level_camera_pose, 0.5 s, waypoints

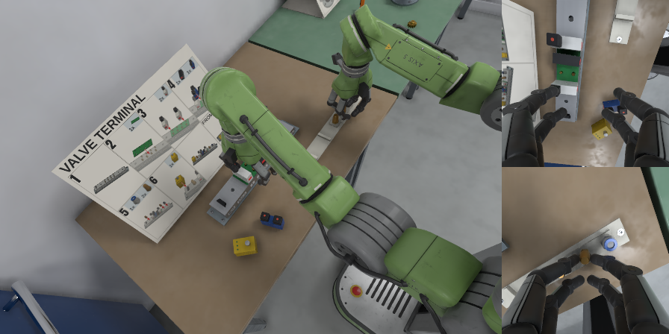R 154 662 522, 0 100 1, 92 0 39, 14, tips 18 -15 147, 18 15 146, -18 10 146, -18 -9 146. L -105 581 317, -2 100 -1, 85 2 -53, 82, tips 19 49 146, 18 -49 147, -18 -37 146, -18 34 147. Base. Camera 699, -16 86 48, 98 18 0
R538665380500600501592500539014t500500500i500500500m500500500r500500500 L474645329498600499585502447082t500500500i500500500m500500500r500500500 B500500500

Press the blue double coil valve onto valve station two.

R538663380500600501592500539000t500510496i500488495m500486495r500514495 L480648302500600500594500465072t500495500i500506500m500495499r500508500
